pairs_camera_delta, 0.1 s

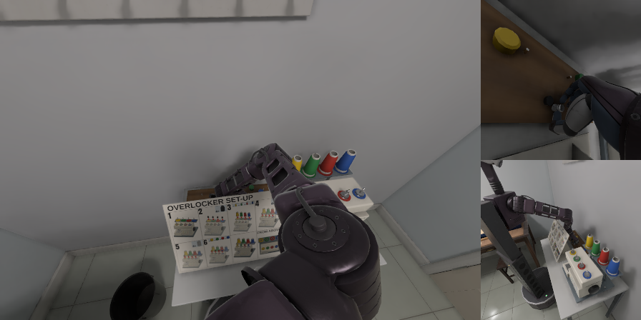R -4 221 806, 19 83 52, 42 -55 72, 10, tips 14 22 91, 15 52 92, 5 37 62, -8 34 56, -18 33 50. Base. Head -45 46. Camera 752, 0 -69 -72

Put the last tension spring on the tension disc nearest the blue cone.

position x=+0 y=+0 z=+0 grip=-6 thumb thumb_x=+0 thumb_y=+4 thumb_z=+0 index index_x=+0 index_y=-5 index_z=+0 middle middle_x=+0 middle_y=+0 middle_z=-1 ring ring_x=+0 ring_y=+0 ring_z=+0 little little_x=+0 little_y=+0 little_z=+0 | base forward=+0 left=+0 turn_left=+0.0 | head pan=+0.1 tilt=+0.0
